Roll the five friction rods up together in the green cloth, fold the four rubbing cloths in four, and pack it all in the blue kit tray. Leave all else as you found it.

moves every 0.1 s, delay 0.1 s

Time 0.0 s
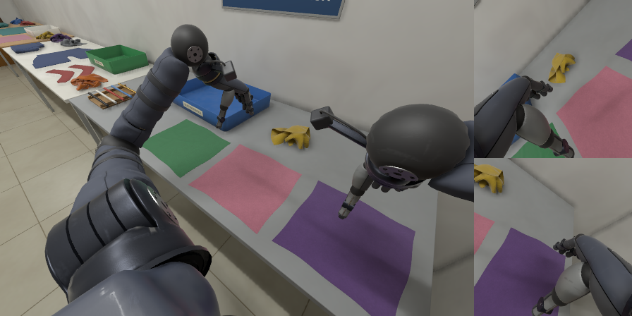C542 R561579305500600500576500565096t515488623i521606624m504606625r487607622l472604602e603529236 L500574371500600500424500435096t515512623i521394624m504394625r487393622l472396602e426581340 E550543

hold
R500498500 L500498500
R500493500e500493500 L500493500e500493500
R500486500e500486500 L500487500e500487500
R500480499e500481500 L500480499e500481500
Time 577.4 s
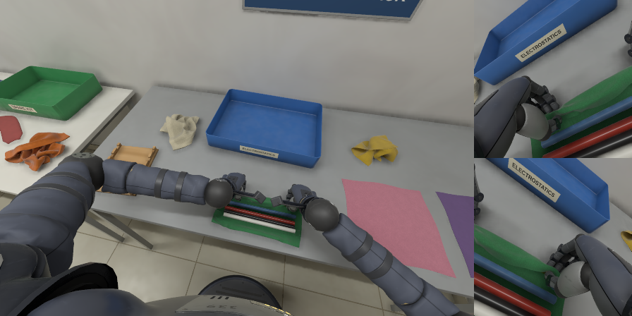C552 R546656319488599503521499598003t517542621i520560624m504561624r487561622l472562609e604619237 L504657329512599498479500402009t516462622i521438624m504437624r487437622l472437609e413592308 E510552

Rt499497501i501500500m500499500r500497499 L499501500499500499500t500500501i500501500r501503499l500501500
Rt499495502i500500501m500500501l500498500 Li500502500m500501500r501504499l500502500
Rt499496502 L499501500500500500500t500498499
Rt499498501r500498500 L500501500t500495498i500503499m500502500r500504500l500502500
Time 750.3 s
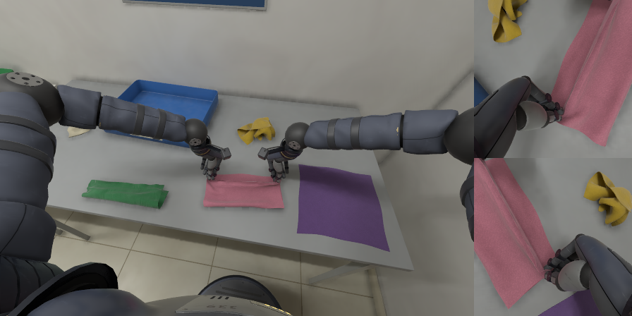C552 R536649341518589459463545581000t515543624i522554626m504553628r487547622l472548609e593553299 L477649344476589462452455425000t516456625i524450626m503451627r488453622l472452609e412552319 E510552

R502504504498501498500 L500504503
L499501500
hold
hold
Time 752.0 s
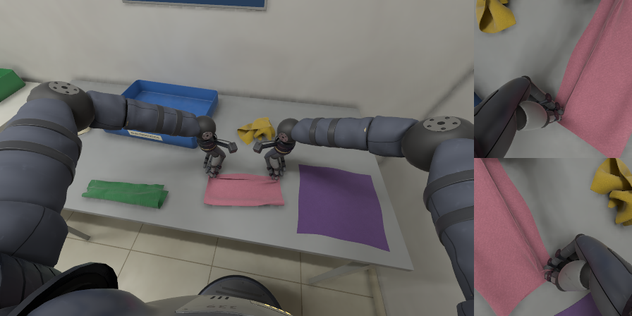C552 R537655347521585452465553577000t515542624i522554627m504553628r487547622l472549609e585561302 L477655349473585455455447428000t516456625i524450626m503451627r488453622l472451609e419558322 E510552

Rt501516494i498488496m500491495l500501500 Lt501482493i496511496m501506496r500499500l500499500
R502500500t501508497i499493497m500495496r500503500l500504500 L498500500t500489496i496507497m501504497r500498500l500498500
R503499500t500495500i499505500m500506499r500508500l499513501 L498499500t499505498i497496499m501493498r500490500l500489501
Rt500497500i499500499m500501498r500507500l500506500 Lt499501499i498499500m501499499r500497500l500496500
R503499499t499489499i499508498m500510498r500508499l500510500 L498499500t501509499i499490500m501492499r500492500l500492500
Rt499491500i500507499m500507499r500508500l501505499 Lt502513499i499486499m500489499r500491500l501493500
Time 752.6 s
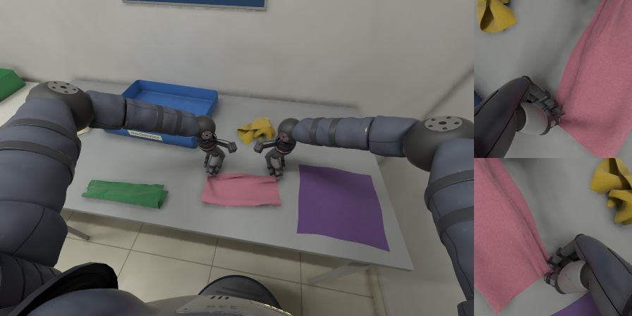C552 R537655346522585452465553577004t516537624i521557626m504557626r488555622l472558610e586560302 L476655349472585455456447428000t514460624i521446626m504446626r488446622l472444609e419557322 E510552

R501499500i500506500r500508500l500506500 Li499487498l501492500
Rt500498500l501503500 Lt500505500i500496499m500496500r500495500l500495500
Rr500502500 Lt499500501i500501501
Li500503501
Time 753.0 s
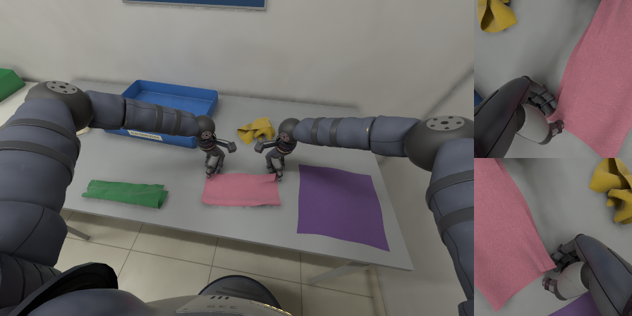C552 R538654346522585452465553578016t515531624i521563626m504562625r487563622l473564609e586560302 L476654349472585455455447428019t515470624i521436625m504437625r487438621l472436609e418557322 E510552

Lm500501500
R500500501l500501500 Lr500499500l500499500
R499499507 L502499506
R499498512t500498500i500502500m500502500r500502500l500502500 L504498512500499500500t500501500i500499500m500499500r500499500l500499500
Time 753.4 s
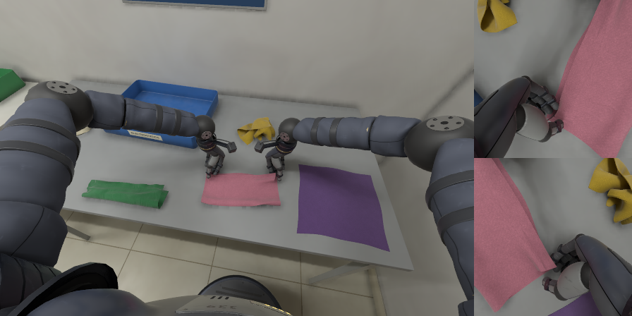C552 R538654348522585452465552578016t515531624i521563626m504562625r487563622l473565609e585561303 L477654350472585455455447428017t515469624i521438625m504438625r487437621l472435609e419557322 E510552

R500495512504501502500 L504494512503497498500l500499500
R501492508509503503500t500497500i500503500m500503500r500503500l500503500 L501491509508496496500r500499500
R502488502513504504500 L498487503512494494500e484484495
R503485495515505505500t500497500i500503500m500503500r500503500l500503500 L497485497514493493500i500499500m500499500l500499500e478483492
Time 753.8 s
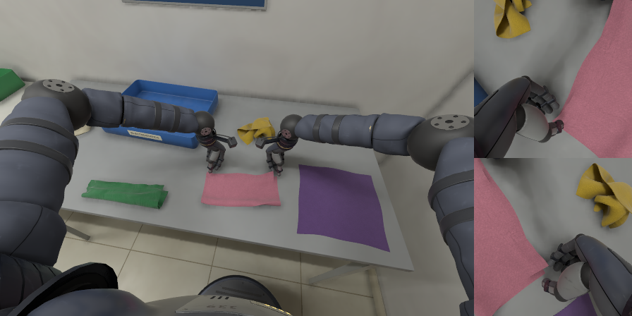C552 R538652352517591462466542584022t515528624i521566626m504565625r487566622l473568609e589558301 L477651354479590463458457420019t515470624i521437625m504437625r487436622l472434609e416554320 E510552

R504482490515505505500 L495483495515493493500e474489489
R505482487515505505500t500497500i500502500m500503500r500503500l500503500 L494482495515493493500
R506481484514505505500 L492481495514493494500
R507482482512505505500i500501500 L491482494512494494500
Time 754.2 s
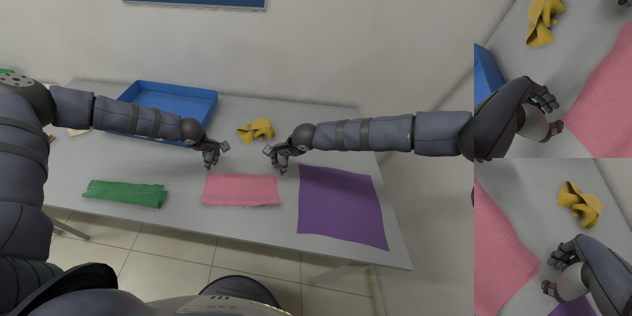C552 R540644347507598482470519594028t515525624i521568626m504569625r487569622l473571609e601550295 L475644353492598482463480409019t515470624i521436625m504436625r487436622l472433609e404551315 E510552

R506485485509504504500 L493485495509496495500
R504490489506502502500 L495491496505497497500
L497496499
hold
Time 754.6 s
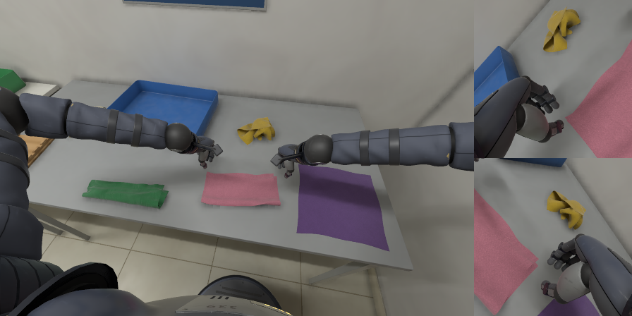C552 R541639343503600492473508596029t515525624i521569626m504569625r487570622l473572609e609549290 L473639352497600491467491406019t515470624i521436625m504436625r487436622l472433609e398551311 E510552

R500501501
hold
Rt500497500i500503500m500503500r500502500l500503500 L500499499501500500500t500501500r500499500
R495499499500496501500 L497497497502501500500
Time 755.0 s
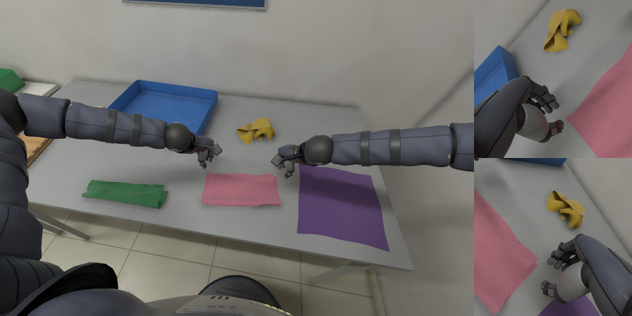C552 R541639343503600492473509596030t515524624i521570626m504570625r487570622l473572610e609549290 L473639352497600491467491406020t515470624i521436625m504436625r487435622l472433609e398551311 E510552

R490500498501492501500t500496500i500504500m500504500r500504500l500504500 L493495496503502499500i500499500m500499500l500499500
R485501498502489501500t500496501i500504500m500504500r500505500l500504500 L489493496505504498500
R482501497502487501500t500496501 L487491495506504497500t501501500r500499500
R482501497502486501500t500494500i500505500m500505500r500505500l500505500 L486491493506504497500
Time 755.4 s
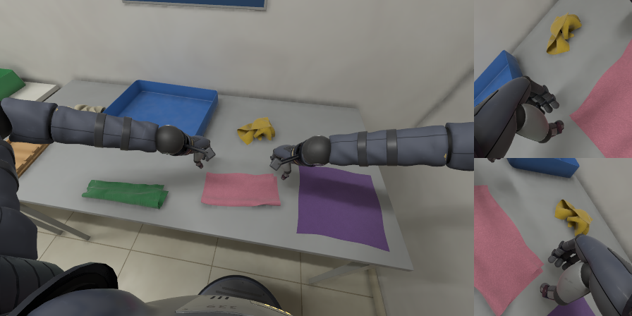C552 R535640342502600494459506591040t515519625i521575626m504575625r487576622l472577610e607550291 L469636350500600498463498407021t515471624i521435625m504435625r487434622l472432609e391551305 E510552

R482501497501485502500t500497500i500503500m500503500r500502500l500502500e490495507 L486491493505504498500i500499500m500499500l500499500
R483502497501485502500t500493500i500507500m500507500r500506500l500506500 L486492493505505498500t500501500
R483502498502485501500t500497500i500503500m500503500r500503500l500503500 L487493493506505497500r500499500
R484503498502486501500t500493500i500507500m500507500r500508500l501505500 L487494491506504497500
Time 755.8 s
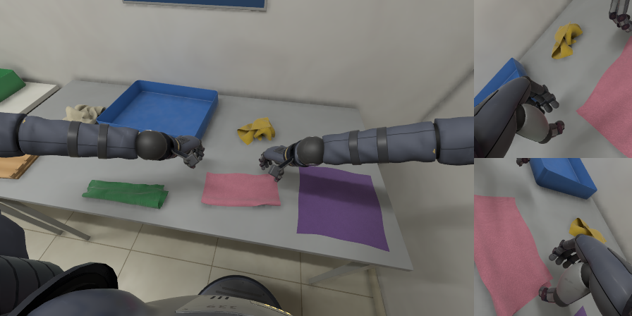C552 R528641341502600497439504579053t515513625i521581626m504581625r487581622l472583610e603548294 L463633348504600507456508410023t515472624i521434625m504434625r487433622l472432609e382552296 E510552

R484502497502486502500t500497500i500503500m500503500r500503500l500503500 L487495491506504497500t500501500i500499500m500499500l500499500
R485502497502486502500t501492500i500508500m500508500r500508500l501505500e490497506 L487496492506504498500
R485503497501485501500t501496500i500504500m500503500r500503500l500504499e488499507 L488497492505504498500t500501500r500499500
R485503497500485501500t500493500i500507500m500507500r500507500l500505499e487497507 L488498492504504497500
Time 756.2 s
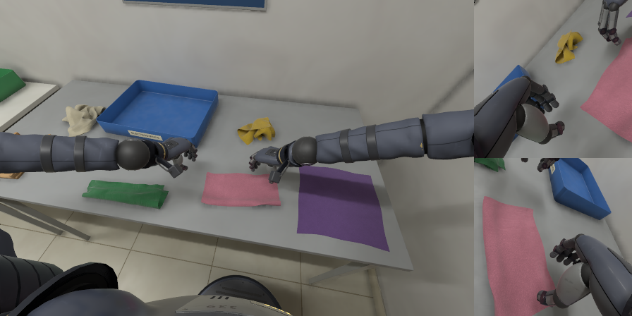C552 R521642340500600499423500564067t515506625i521588626m504588626r487588622l473589609e598547297 L458630344508599515451517414025t515473624i521433625m504433625r487433622l472431609e375553286 E510552

R484503497500485501500l500505499e485496508 L488499492504503497500t500501500i500499500m500499500l500499500e488500479
R483503497501486500500t500494500i500506500m500506500r500506500l500506498e484496508 L489499493504503497500
R484504496501486500500t500495500i500505500m500505500r500505500l500505498e487505507 L490498493504503497500t500501500r500499500l500499500
R484506496500485500500t500495500i500504500m500505500r500505500l499505498 L490499492504503498500
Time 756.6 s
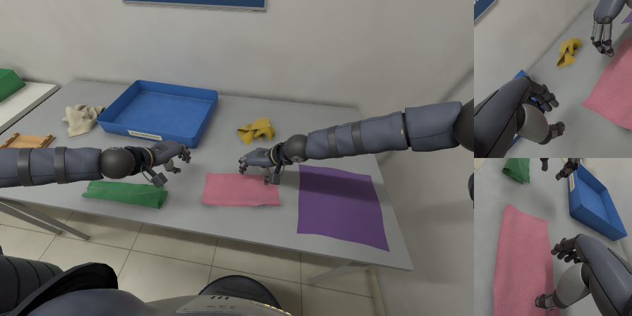C552 R514643338500600500411500546080t515499625i521595626m503595626r487595622l473595607e592547300 L453630341513597521448524418027t515474624i521432625m504432625r487432622l472430609e371554277 E510552

R484506496500485501500t500495500i500505500m501505500r500505500l499505498 L490499491504503498500t500501500i500499500m500499500l500499500
R486507496500485501500 L490500490503503497500
R488508496500485501500t500495499i500504499m500505499r500505500l500504498 L489499490503503497500t500501500r500499500
R489509496501485501500m500503500 L487499489504503497500
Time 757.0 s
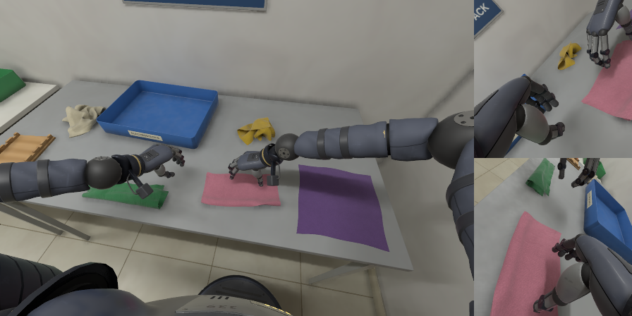C552 R507647337499600499403499525092t515494625i521600626m504600625r487601622l472600605e592559300 L449630337518595525445531422028t515475624i521431625m504431625r487431622l472429609e367555267 E510552

R491511497501485500500t500496499i500504499m500504500r500504500l500503498 L486500487504503497500t500502500i500498500m500498500r500498500l500498500
R494514499500486500500 L484500484505504497500
R496517499500489500500i500501500 L482500482505504497500t500503500i500497500m500497500r500498500l500497500
R499517500501494500500 L485500483504504497500
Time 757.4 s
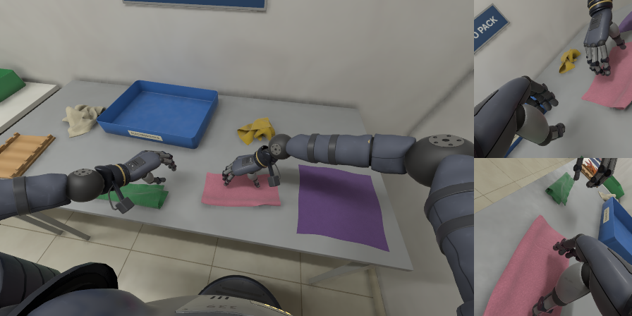C552 R504653336499600499400499505096t515490624i521605625m504604625r487605622l473600605e589571299 L442630331523592531443539428033t515477624i521429625m504429625r487429622l472427609e365555253 E510552

R500514500 L490500486503503497500i500499500m500499500
R501508500e498504500 L495501492
R500503500e499500501
Re499499501 L500500500
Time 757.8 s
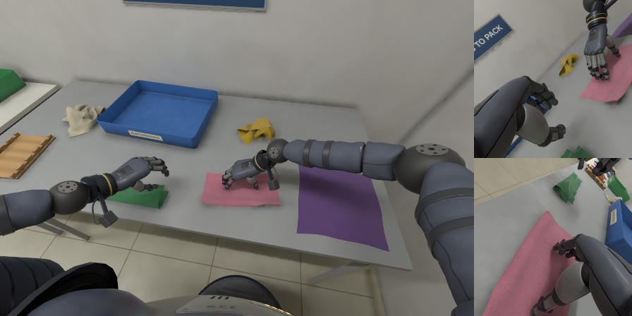C552 R504656336498600500400498504096t515490624i521604625m504604625r487605622l473600605e588573299 L440629327527591533442542430035t515478624i521428625m504428625r487428622l472426609e364557245 E510552

hold
hold
hold
hold
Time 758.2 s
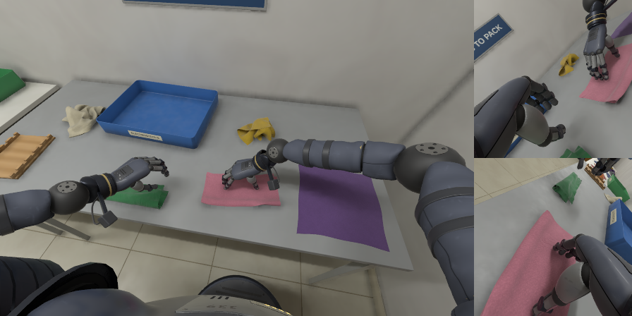C552 R504657336498600500400498504096t515490624i521604625m504604625r487605622l473600605e588573299 L440629327527591533442542430035t515478624i521428625m504428625r487428622l472426609e364557245 E510552

R500501500
R500502500
hold
hold
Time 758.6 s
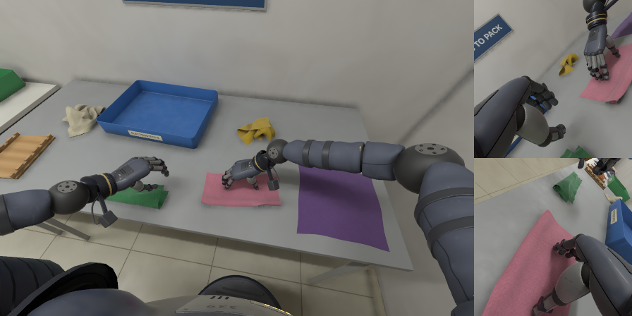C552 R504657336498600500400498504096t515490624i521604625m504604625r487605622l473600605e588573299 L440629327526591533442542430035t515478624i521428625m504428625r487428622l472426609e364557245 E510552

R501501500
R501502499500502500500
R501503498500505500500
R501502497500509500500
R502502496500511500500
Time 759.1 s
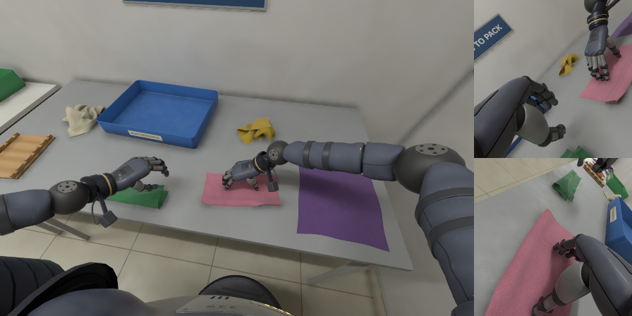C552 R504658336498600500400498509096t514489623i521604625m504605625r487605622l473600605e589572299 L440629327526591533442542430035t515478624i521428625m504428625r487428622l472426609e364557245 E510552

R502502496500511500500t501500500
R502502496499512500500
R502502496500513500500t502501500m499499500
R502502495500514500500
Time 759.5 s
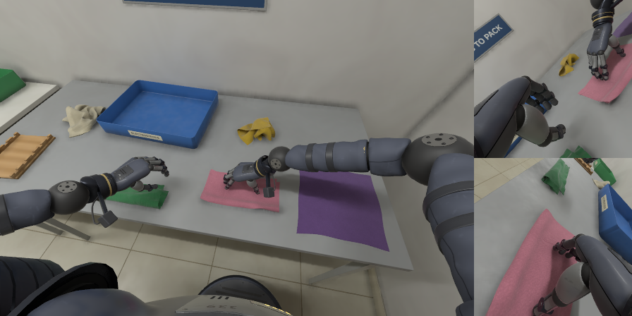C552 R505658334498600500404498526096t514489623i521604625m504605625r487605622l473600605e587563301 L440629327526591533442542430035t515478624i521428625m504428625r487428622l472426609e364557245 E510552

R502503494499514500500
R502503494499514500500t502501501
R503502495500515500500t502501501 L501500500
R505503495500516500500m500498501
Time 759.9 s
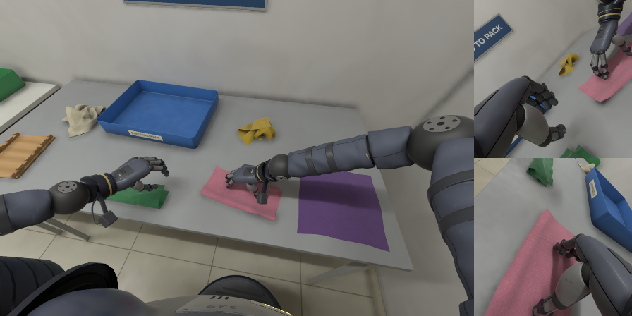C552 R506658332498600500411498545096t514489623i521604625m504605625r487605622l473600605e592566299 L440630327527591533442542430035t515478624i521428625m504428625r487428622l472426609e365557245 E510552

R504503495500516500500
R502503495500516500500
R502503495500516500500t502502501
R502503495500516500500
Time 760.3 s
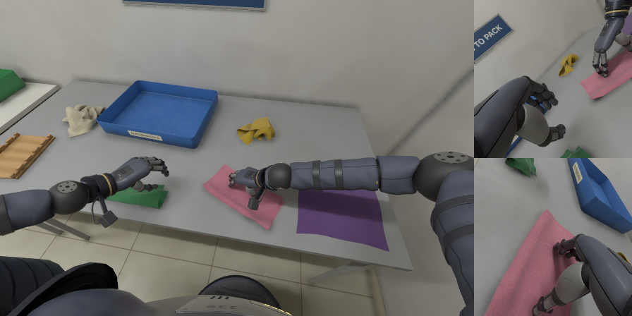C552 R506658330498600501424498565096t515489623i521604625m504605625r487605622l473600605e597578293 L440629327527591533442542430035t515478624i521428625m504428625r487428622l472426609e364557245 E510552

R503504495500516499500t503502500
R503504495500515499500m500498500
R503503495500515500500
R503503495499515500500t501501501
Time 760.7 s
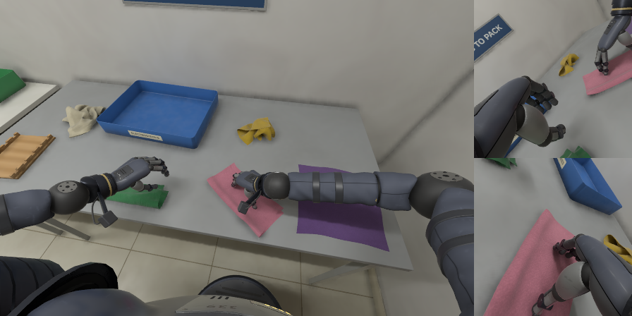C552 R507658329499600502440498580096t516490623i521604625m504605625r487605622l473600605e597586289 L440629327526591533442542430035t515478624i521428625m504428625r487428622l472426609e364557245 E510552

R503503495499514500500
R502503495500514499500m500498501
R502504495500513499500
R502503495500512500500
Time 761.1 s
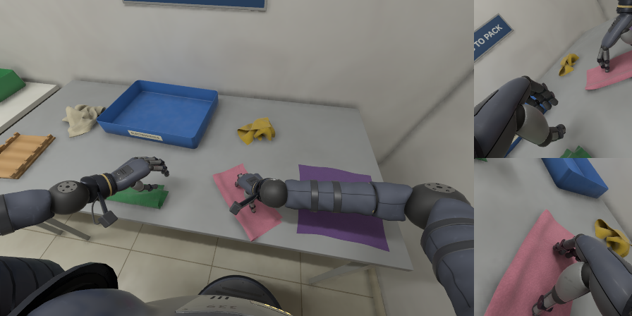C552 R508658327499600501458498591096t515490624i521604625m504604625r487605622l473600605e596591287 L440629327526591533442542430035t515478624i521428625m504428625r487428622l472426609e364557245 E510552

R502503496500512500500
R501503496500511500500t501500500
R501503497500508500500
R501503498m499499500
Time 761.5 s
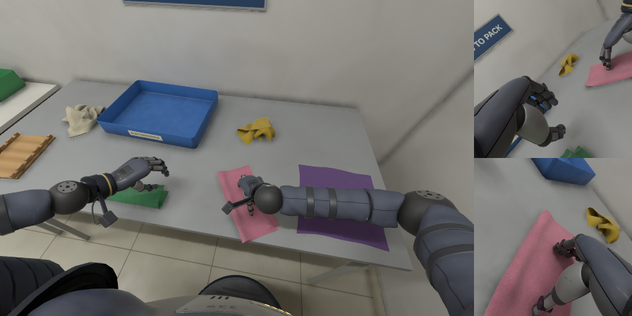C552 R508658325499600502473498596096t515490624i521604625m504604626r487605622l473600605e594595285 L440630327526591533442542430035t515478624i521428625m504428625r487428622l472426609e364557245 E510552

hold
hold
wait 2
Rm499500500
R502502498500503500500m500500501
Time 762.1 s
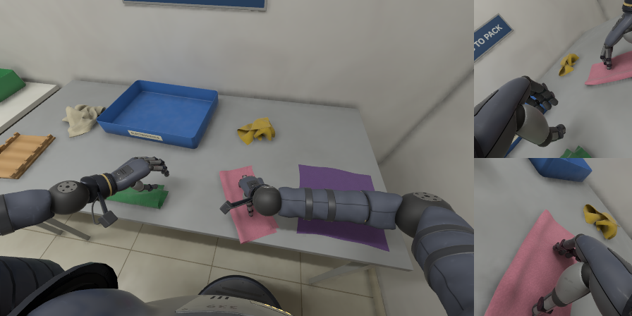C552 R508658325499600502474498597096t515490624i521604625m504604625r487605622l473600605e594595285 L440630327526591533442542430035t515478624i521428625m504428625r487428622l472426609e364557245 E510552

R503502495500507500500m500500501
R504502492500511499500m500499500
R505503491500513499500
R505503490500514500500
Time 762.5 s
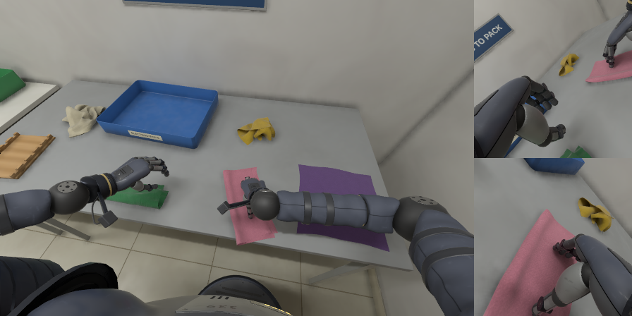C552 R510658323500600502488498599096t515490624i521604625m504604626r487605622l472600605e593598284 L440629327526591533442542430035t515478624i521428625m504428625r487428622l472426609e364557245 E510552

R506503489500515500500
R506503489500515500500
R505503490500515499500
R505503491500514499500m501500500
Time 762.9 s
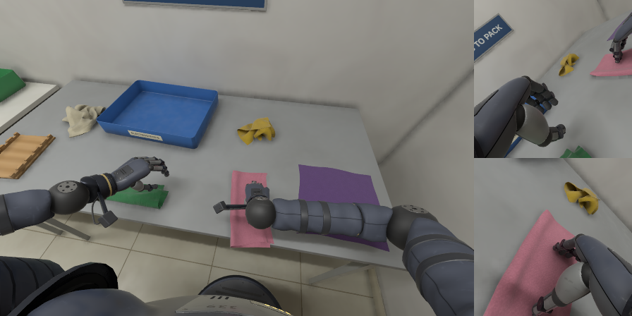C552 R512658319500600502510498599096t515490624i521604625m504604625r487605622l472600605e590603281 L440630327526591533442542430035t515478624i521428625m504428625r487428622l472426609e364557245 E510552

R504503491500512500500
R504503493500509500500
hold
hold
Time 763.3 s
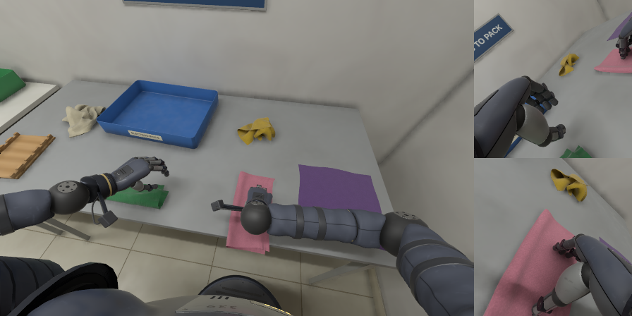C552 R514658316500600502523499597096t516490624i521604625m505605625r487605622l472600604e589606279 L440630327526591533442542430035t515478624i521428625m504428625r487428622l472426609e364557245 E510552

Rt500500499m499500500
hold
R500501499t500501500m499499500 L503501496501501499500r500499500l501499500
R501497498501499499500t500502500m499498500 L509503488502502498500
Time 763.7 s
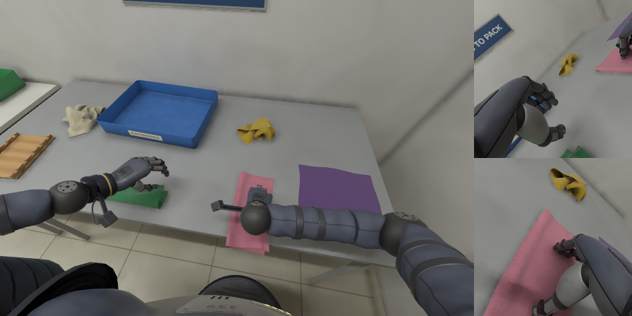C552 R514658316500600502523498597096t516489623i521604625m504605625r487605622l472600604e588606279 L440630326527590533442543431035t515478624i521428625m504428625r487428622l472426609e364558244 E510552

R501493498t500504501i500499500m499497500r500499500l500502499 L512504485502502498500t500502500i500499500m500499500r500498500l500498500e501510491
R501493498501499499500t499502501m500498500 L511503486502502498500e500501498
R501494498501499499500t500500501 L509503488502502498500i500499500m500499500e500495505
R501494499501498500500 L509502489502502498500e499493506
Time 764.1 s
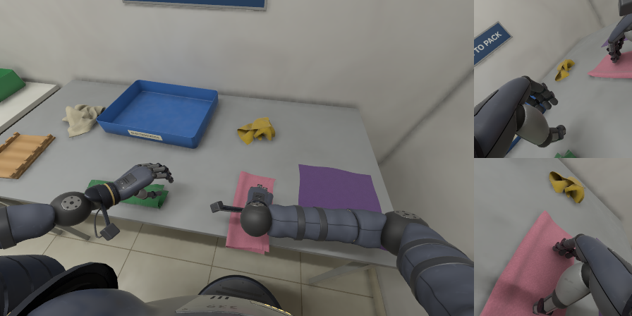C552 R514655315501600503521496598096t515492624i521603625m504602625r487604622l472602604e589605280 L445631321531588535441547434038t514480624i521427625m504427625r487426622l472424609e364559243 E510552

R501495499501498500500t500499500 L510502489502502498500e500496507
R501494498502498499500t500501500i500498500m500499500r500498500l500499501 L512503487502502498500t501501500i500499500m500499500r500499500l500499500e500495511
R502490494504497499500 L516507480504504497500
R505488491506494500500t500502500i500498500r500496500l500498501 L521510475505505495500t500501500i500498500m500498500
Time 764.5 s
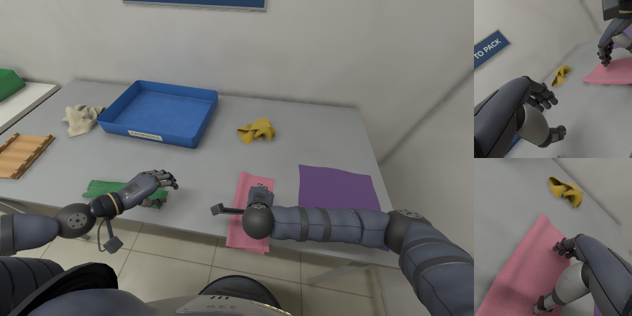C552 R515652314502600507517493598094t515492624i521601625m504602625r487602622l472601604e590604280 L450633314535586538440551438039t515480624i521426625m504426625r487425622l472423609e364557248 E510552

R509488487508490500500t500507501i500495501m500497500 L523511474506505493500t500501500i500499500
R513489483511488501500t500504500m500495500r500497500l500499501e526490492 L523513476506505492500t500501500i500499500r500499500l500499500
R516489478512487501500t500505501i500496501m500498501r500497500l500498501e531489487 L521514477506505492500
R518490474512487501500t500499500i500501500m500499501r500500499e534489481 L519514479506504492500t500501500i500499500m500499500l500499500e514524538
